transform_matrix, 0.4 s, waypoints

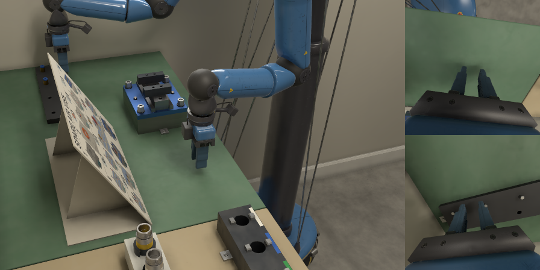R 600 -260 917, 0 0 -100, 0 100 0, 29. L 294 300 897, 0 0 -100, -1 100 0, 29. Base. Camera 611 1295 1711, -25 -78 -58, -96 28 4
right matrix: -1.000 -0.001 0.002 0.600 -0.001 1.000 0.000 -0.260 -0.002 0.000 -1.000 0.917; gripper: 0.029
left matrix: -1.000 -0.005 0.005 0.294 -0.005 1.000 -0.001 0.300 -0.005 -0.001 -1.000 0.897; gripper: 0.029
base: 0.000 0.000 0.000

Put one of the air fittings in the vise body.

right matrix: -1.000 -0.001 0.002 0.639 -0.001 1.000 0.000 -0.290 -0.002 0.000 -1.000 0.931; gripper: 0.038
left matrix: -1.000 -0.005 0.004 0.294 -0.005 1.000 -0.002 0.299 -0.004 -0.002 -1.000 0.896
